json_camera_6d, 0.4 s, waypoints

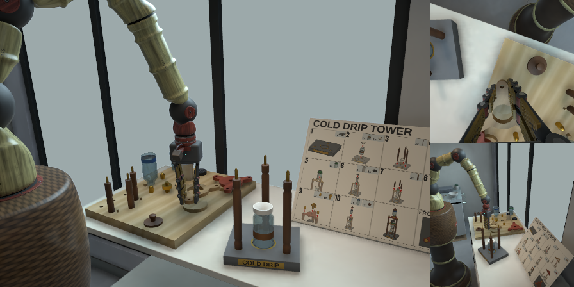R -81 167 1159, 4 95 30, -98 -2 20, 27. Base. Camera 1403, -4 -96 -29
{"arm": {"position": [-0.081, 0.167, 1.159], "rotation": [-0.197, 0.301, -0.933, -0.979, -0.017, 0.201], "gripper": 0.027}, "base": [0.000, 0.000, 0.000]}

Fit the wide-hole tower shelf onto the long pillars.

{"arm": {"position": [-0.046, 0.060, 1.039], "rotation": [-0.612, 0.256, -0.748, -0.790, -0.155, 0.593], "gripper": 0.015}, "base": [0.000, 0.000, 0.000]}
